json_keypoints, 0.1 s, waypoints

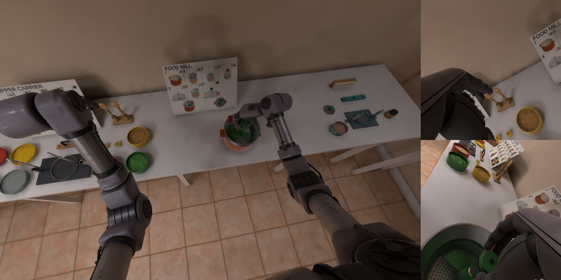R 546 -325 194, 0 -1 -100, 60 80 -1, 33, tips 16 23 124, 23 71 125, 5 71 125, -11 40 65, -27 38 59. L 601 236 462, 0 0 -100, -100 0 0, 96, tips 15 12 123, 26 -105 124, 5 -106 125, -16 -106 122, -40 -102 103. Base. Camera 215 -21 930, 38 -14 -92, -35 -94 0
{"right": {"points": [545.4, -323.7, 314.2, 529.8, -346.7, 194.4, 561.9, -304.1, 193.9], "thumb": [15.5, 22.9, 124.1], "index": [22.7, 71.3, 125.2], "middle": [5.0, 71.3, 125.0], "ring": [-11.3, 40.3, 65.1], "little": [-27.1, 37.7, 58.8]}, "left": {"points": [601.3, 235.7, 582.1, 543.4, 235.6, 462.1, 659.4, 235.7, 462.1], "thumb": [15.0, 12.0, 123.1], "index": [25.9, -105.4, 124.4], "middle": [5.0, -106.2, 125.3], "ring": [-16.1, -106.4, 121.7], "little": [-39.7, -102.0, 103.2]}, "base": [0.0, 0.0, 0.000]}

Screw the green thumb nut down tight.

{"right": {"points": [545.9, -325.8, 314.3, 547.1, -351.8, 194.3, 545.6, -299.6, 194.3], "thumb": [15.6, 23.3, 124.1], "index": [22.5, 71.8, 125.1], "middle": [5.0, 71.2, 124.9], "ring": [-11.4, 40.4, 65.2], "little": [-27.4, 37.8, 57.4]}, "left": {"points": [601.3, 236.0, 582.3, 543.3, 235.9, 462.3, 659.3, 236.0, 462.3]}, "base": [0.0, 0.3, 0.000]}
